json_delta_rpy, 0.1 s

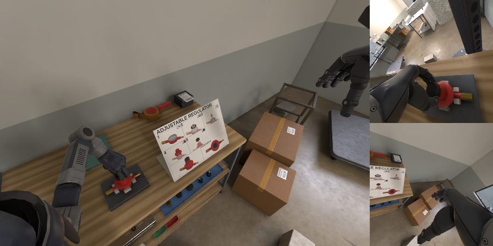R 481 -257 576, 0 0 -100, 100 0 0, 96, tips 15 -12 123, 21 106 124, 4 106 125, -13 107 122, -28 104 102. L 384 383 116, 0 0 -100, 17 99 0, 33, tips 15 -23 124, 24 -70 125, 7 -72 125, -10 -43 56, -22 -42 51. Base. Head 12 44. Camera 114 16 780, 70 15 -70, 21 -98 0

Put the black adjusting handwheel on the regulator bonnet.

{"left": {"grip": 0.21, "thumb": {"thumb_x": -0.5, "thumb_y": 11.0, "thumb_z": 3.0}, "index": {"index_x": 1.0, "index_y": -6.0, "index_z": 1.5}, "middle": {"middle_x": 0.0, "middle_y": -6.5, "middle_z": 2.0}}}
